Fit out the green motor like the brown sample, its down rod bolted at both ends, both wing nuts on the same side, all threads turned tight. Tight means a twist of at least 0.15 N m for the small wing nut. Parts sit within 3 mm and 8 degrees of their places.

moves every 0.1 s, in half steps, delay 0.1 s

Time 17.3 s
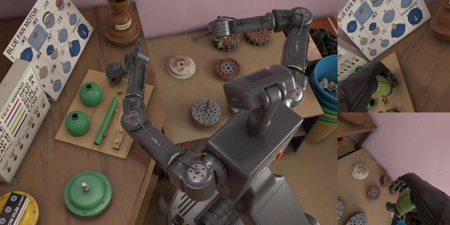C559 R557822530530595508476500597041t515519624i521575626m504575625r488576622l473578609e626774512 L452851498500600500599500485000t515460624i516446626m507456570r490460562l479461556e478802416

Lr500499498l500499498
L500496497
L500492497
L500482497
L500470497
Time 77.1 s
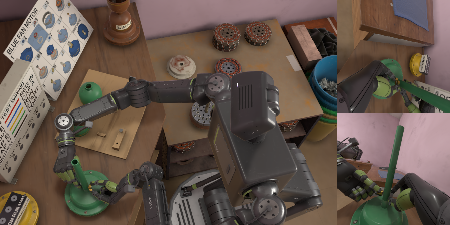C559 R431828370541567438480440423003t516533624i517557625m506545562r490543556l478541551e479813455 L442829369408520532515442580004t515466625i515438627m506456574r490460566l479461560e505795307

L502494504387504519500e471470584
L502496504401500517500i500502499e481490574
L503496502418498515500e490506555
L506498502429500513500i500502499e488472564
L510498503457500507500i500502499e489446567
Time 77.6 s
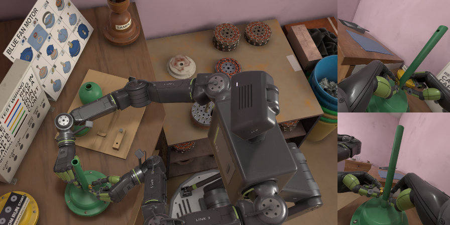C559 R431829371541567438480440423003t516533624i517557625m506545562r490543556l478541551e479813455 L442829369404527511519532593004t514467624i515439625m506456574r490460566l479461560e500789326

L514496498493498502500e495456536
L518498493547498491500t500499500e505512458
L515498491592500483500t501500500e514540407
L507498488612498483500t502501500
L503498492615496483500i500499501
